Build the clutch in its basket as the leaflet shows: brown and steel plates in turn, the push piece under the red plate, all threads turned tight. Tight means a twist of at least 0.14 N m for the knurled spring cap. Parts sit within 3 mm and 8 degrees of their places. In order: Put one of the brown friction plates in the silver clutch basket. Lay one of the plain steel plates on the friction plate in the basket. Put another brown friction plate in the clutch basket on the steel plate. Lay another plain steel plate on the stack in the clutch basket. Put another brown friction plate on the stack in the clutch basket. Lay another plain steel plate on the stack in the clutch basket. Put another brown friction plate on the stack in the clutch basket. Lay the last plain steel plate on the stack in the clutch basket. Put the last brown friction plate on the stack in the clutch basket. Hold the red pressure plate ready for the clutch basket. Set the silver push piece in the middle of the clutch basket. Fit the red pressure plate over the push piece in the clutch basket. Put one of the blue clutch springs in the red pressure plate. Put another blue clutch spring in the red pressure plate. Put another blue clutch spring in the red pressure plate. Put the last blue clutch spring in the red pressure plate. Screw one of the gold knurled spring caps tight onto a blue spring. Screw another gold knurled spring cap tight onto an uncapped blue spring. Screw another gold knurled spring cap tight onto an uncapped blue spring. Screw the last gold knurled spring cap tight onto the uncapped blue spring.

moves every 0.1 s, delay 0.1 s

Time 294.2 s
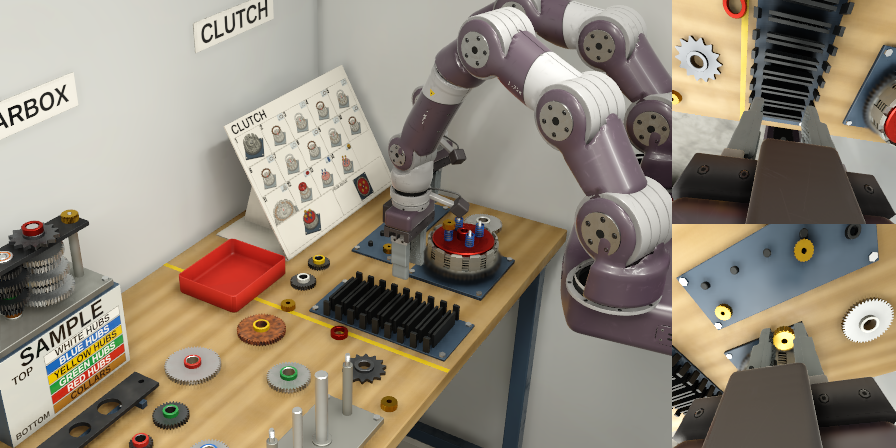C529 R549728680500600501569499572024e583618652 L531720602501600499554500584045e557606572

R518482480499480500500
R519485478500480500500
R520487477500480500500
R522490475500480499500
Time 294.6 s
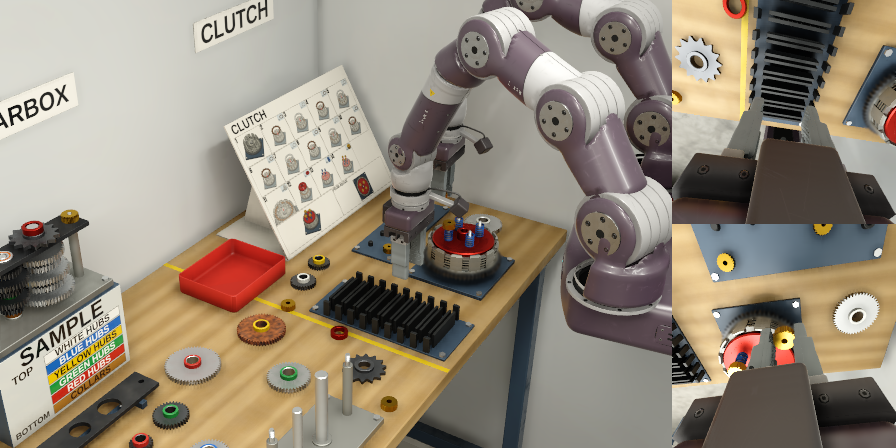C529 R556721672500600501546500589024e588608647 L531720602501600499554500584045e557606572

R524493473500481499500
R526496470500482499500
R528500469499483500500
R524505473499489500500
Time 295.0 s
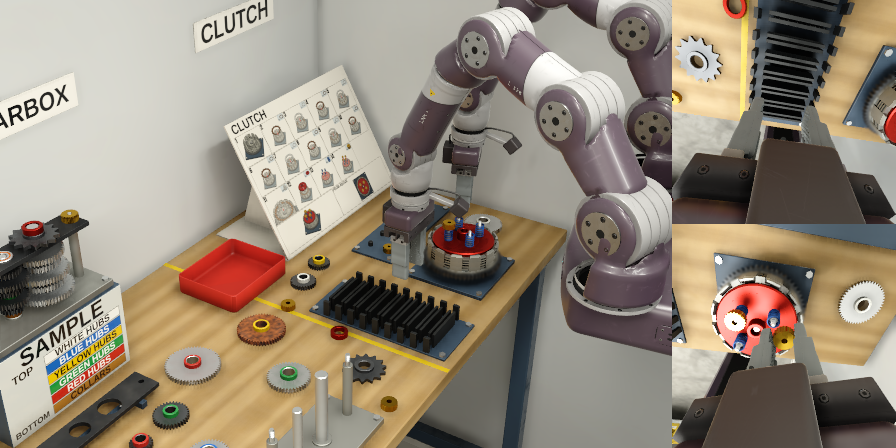C529 R566719660500600501520499598024e593601641 L531720602501600499554500584045e557606572

R519509480500495500500
R510507489
R504502495
hold
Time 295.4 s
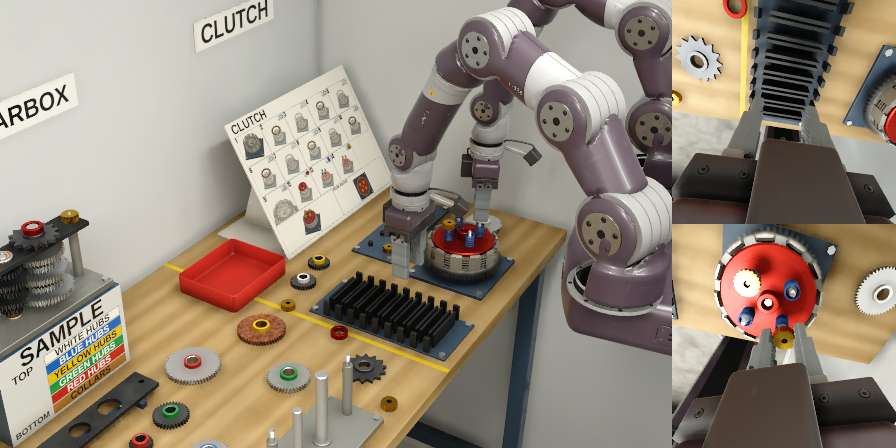C529 R572722653500600500513500599024e594600638 L531720602501600499554500584045e557606572

hold
hold
R500501498
R500503498500500499500
R500505498
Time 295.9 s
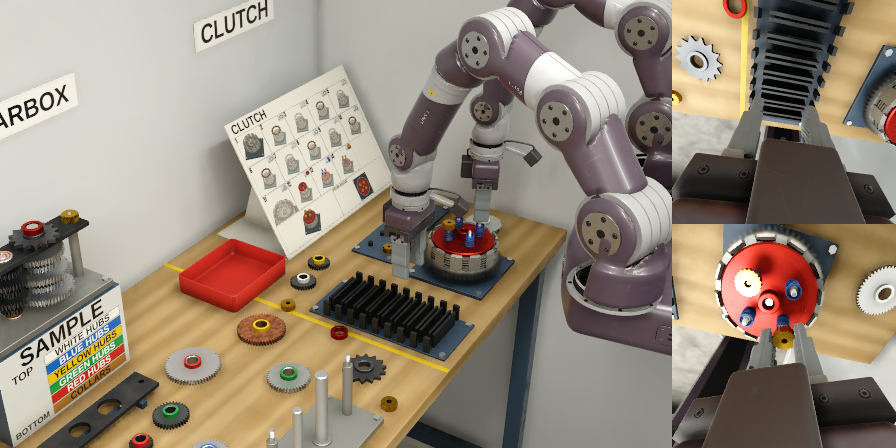C529 R572722653500600500513500599024e594600638 L531720602501600499554500584045e557606572

R500505499
R501505499
R501504499
R501499499
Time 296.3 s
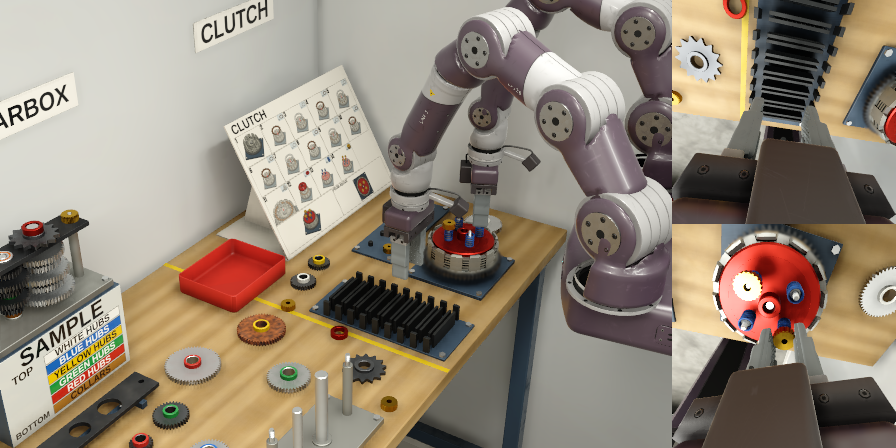C529 R572724653501600500513500599024e593602638 L531720602501600499554500584045e557606572

hold
hold
hold
hold
hold
